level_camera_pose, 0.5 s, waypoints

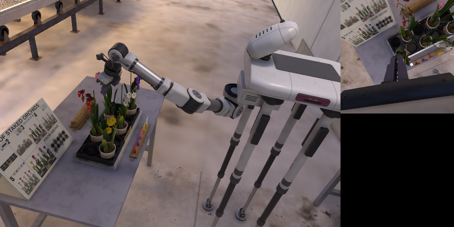R -215 668 987, -31 94 15, 44 0 90, 4. Base. Camera 1107, 8 61 79, 99 -13 0
R446667497469594515544500590004 B500500500

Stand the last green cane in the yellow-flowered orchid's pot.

R446688497470594515544500590000
